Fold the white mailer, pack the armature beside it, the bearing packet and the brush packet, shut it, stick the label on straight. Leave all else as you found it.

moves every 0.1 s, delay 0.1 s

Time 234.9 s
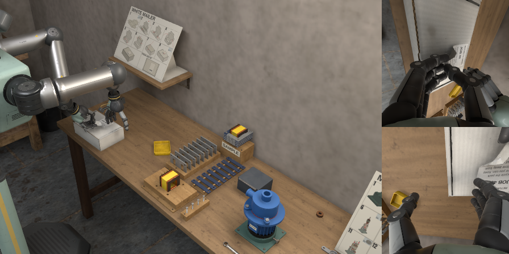C535 R408810694506600494428509569110t500435645i523563646m500563646r477563647e421706634 L374811692540582542556442559000t500505645i523498644m500491647r477499646e337698712

R493502505
hold
hold
hold
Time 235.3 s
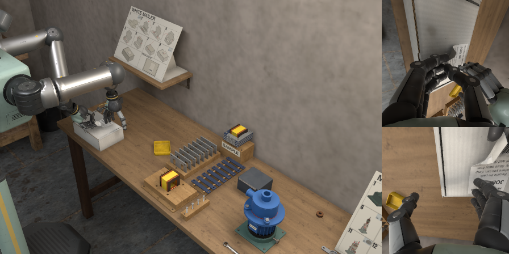C535 R405811696506600494428509569110t500435645i523563646m500563646r477563647e419707637 L374811692540582542556442559000t500505645i523498644m500491647r477499646e337699712

hold
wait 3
R497502499
R495505498
R495507498
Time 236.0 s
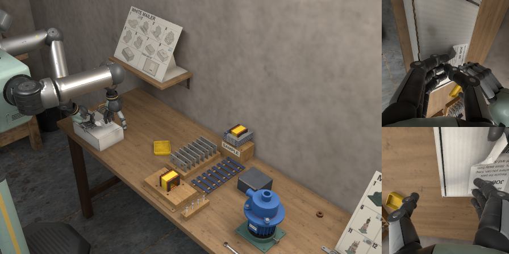C535 R405812696506600494428509569110t500435645i523563646m500563646r477563647e419708637 L374811692540582542556442559000t500505645i523498644m500491647r477499646e337699712

R496508498
R496507498
R497508498
hold
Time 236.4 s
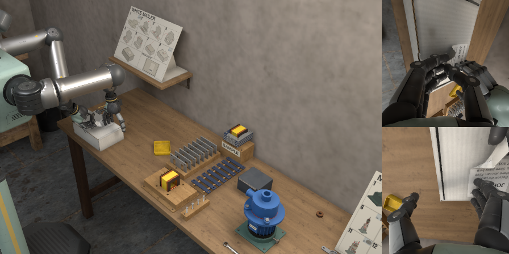C535 R404814695506600495428508569110t500435645i523563646m500563646r477563646e419709637 L374811692540582542556442559000t500505645i523498644m500492647r477499646e337699712

hold
hold
Ri500501501 L500499502495500505500t500496498m500508496
L501498504490500510500t500499500m500503499
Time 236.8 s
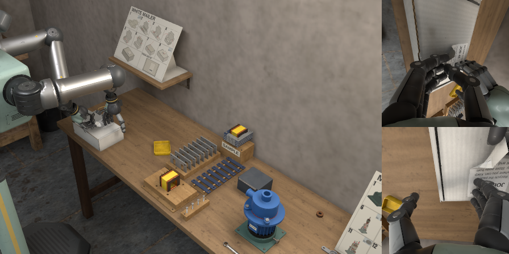C535 R404814695505600496428506569110t500435645i523563646m500563646r477562646e420710635 L374811691540582542556442559000t500505645i523498644m500492647r477499646e337699712

Rr500501501 L503496506486500513500t500501500m500499500r500499500
L504496506485500514500i500499500
Rm500500501 L504496505485500514500t500501500i500498500m500499500r500498500
Rr500502501 L502497503487500512500t500502500m500499499
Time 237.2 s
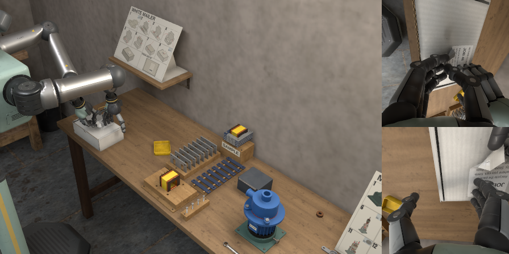C535 R404814695505600497428506569110t500435645i523563647m500563646r477562646e420710635 L376810693524594526565465568000t500506645i523498644m500490647r477498646e328696723

L500497501490500509500t500504500i500496500m500497499r500496500
Ri500499500r500503500 L497499498492500507500t500508500i500492501m500493499r500489500
L496500497493500506500t500510500i500488502m500488500r500485500
L496500497494500506500t500512500i500485502m500484499r500482499
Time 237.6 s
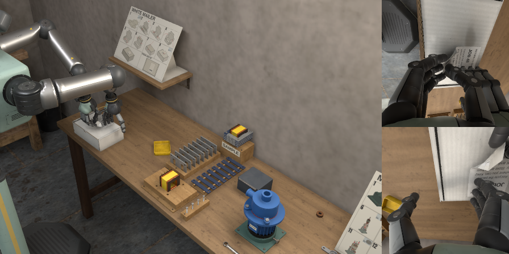C535 R404814695505600497428506569110t500435645i523564647m500563647r477562647e420710635 L376810693509599510568486572003t500509645i523494644m500488646r477495646e324696728

L496499497496500504500t500513500i500485501m500480499r500485500
Rm500500499 Li500490501m500480500r500492501
Ri500499500 Lt500506500i500495500m500495501
Rm500499500 Lm500504501
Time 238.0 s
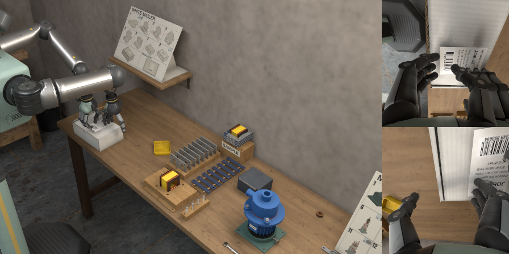C535 R404814695505600497428506569111t500435645i523563647m500564647r477564647e420710635 L374810692504600504569495572034t500522645i523478646m500470645r477477646e324697729

Lm500508501
Rr500501500 Lm500507500
L500500501
hold
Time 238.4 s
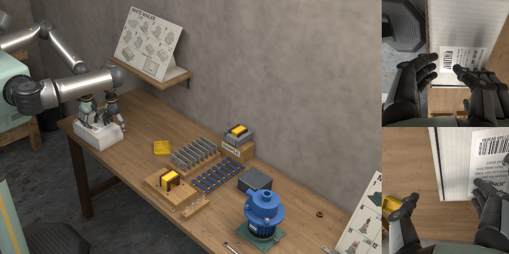C535 R404814695505600497428506569111t500435645i523563647m500564646r477564646e420710635 L374810692504600504569494572032t500524645i523477646m500474646r477476647e324697729

Rm500498500
hold
Rm500498501
Rr500501500
Rr500500501 L495499507500500498500
Ri500501500 L487499520500500494500e479494519
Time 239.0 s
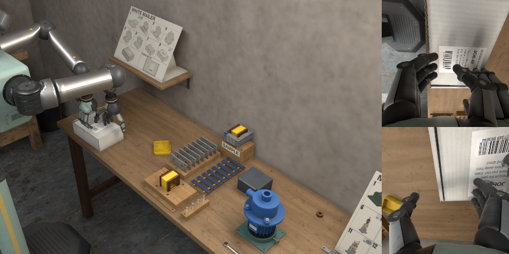C535 R404814695505600497428506569111t500435645i523563647m500563646r477564646e420710635 L375810692504600504569494572030t500524645i523477646m500476646r477476647e324697729

L479499530500500492500
Rm500497501 L475498535500500491500
L475502534499500491500
L478508529499500494500
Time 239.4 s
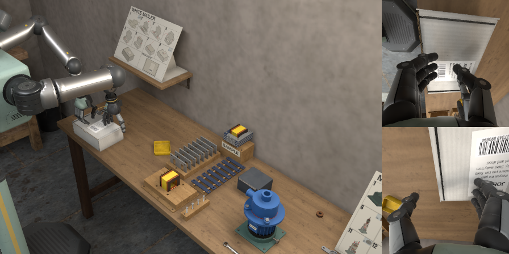C535 R404814695505600497428506569111t500435645i523563647m500563647r477564647e420710635 L367809704514599505568487572030t500524645i523477646m500476646r477476647e310695739

R497505496i500499500 L484512518500500497500
R495504494 L493513507
R490503496 L498510501
R484503504e487502520
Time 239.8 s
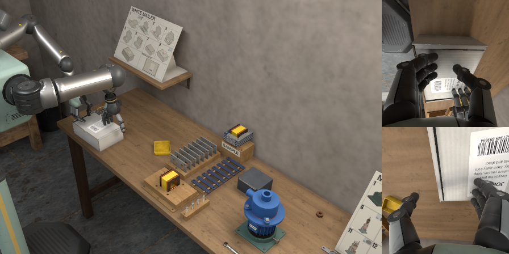C535 R403814695505600497428506570110t500435645i523563647m500562647r477563647e420710635 L361813712521598504567483572030t500524645i523477646m500476646r477476647e299698746

R479503511r500501499e482502525 Le502500499
R476504514m500501500e480504526 L499501500i500499501
R478504512m500502499r500510498
R480504506r500511498
